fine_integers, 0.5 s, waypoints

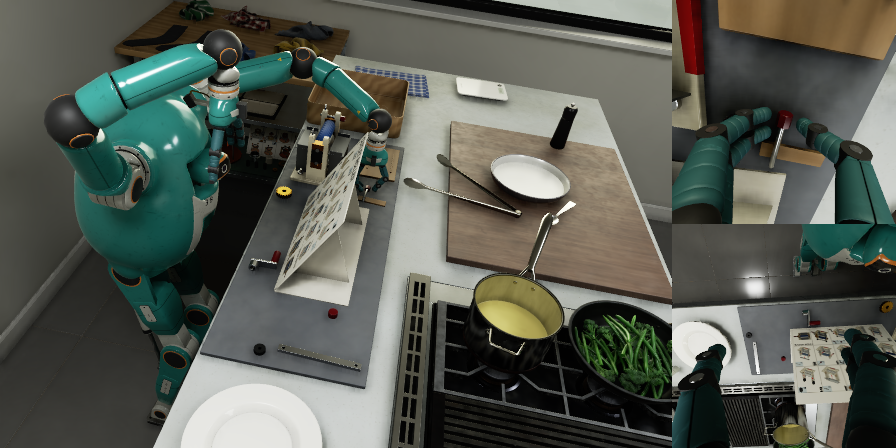R 277 -265 405, 0 0 -100, 0 100 0, 126, tips 0 -75 146, 12 74 147, -12 74 147. L 563 273 33, -1 -1 -100, 99 12 -1, 27, tips 0 22 146, 12 -22 146, -12 -22 146. Base. Camera 623 -1261 1078, -7 78 -62, 98 18 10
27731,-26482,40528,20,31391,64,12610,0,-7491,14558,1151,7364,14674,-1152,7364,14673,56280,27281,3255,-20853,-23494,153,2697,0,2238,14569,1152,-2159,14643,-1151,-2180,14646,0,0,0

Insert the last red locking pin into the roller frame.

27760,-26499,40510,20,31392,63,12610,0,-7487,14559,1152,7360,14675,-1152,7361,14675,56311,27259,2810,-20860,-23499,145,1852,0,1742,14564,1152,-1359,14643,-1151,-1379,14646,-11,29,4
